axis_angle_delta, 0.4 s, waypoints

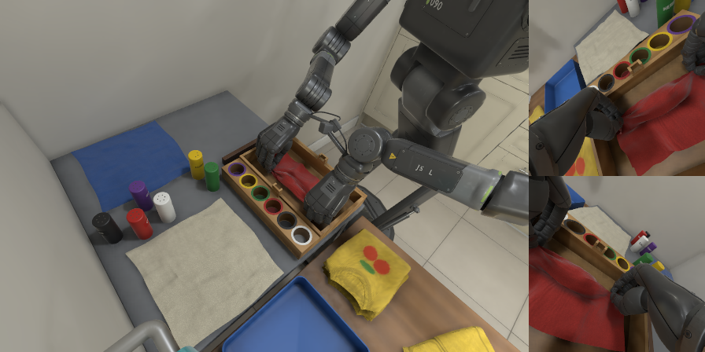R 461 48 31, 13 5 -99, 91 39 14, 0, tips 18 47 121, 21 60 126, 4 51 124, -13 50 122, -27 51 109. L 395 209 32, -18 -11 -98, -91 -36 21, 0, tips 17 -46 121, 18 -59 126, 4 -53 123, -13 -51 122, -27 -53 109. Base. Camera 675 500 608, -25 -57 -78, -95 30 8

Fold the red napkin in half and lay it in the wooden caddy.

right position: 0.1 -0.1 -0.2; rotation: 0.55 -0.83 -0.02 0.8; thumb: 0.2 2.3 -1.3; index: -0.1 -2.1 -0.9; middle: 0.1 -0.6 -0.3; ring: 0.0 0.0 0.0; little: 0.0 0.0 0.0
left position: 0.0 -0.2 -0.1; rotation: 0.54 -0.84 0.00 0.8; thumb: 0.2 -2.2 -1.2; index: 0.2 2.0 -0.8; middle: 0.0 0.4 -0.2; ring: 0.0 0.0 0.0; little: 0.0 -0.1 0.0
base: 0.0 0.0 0.0
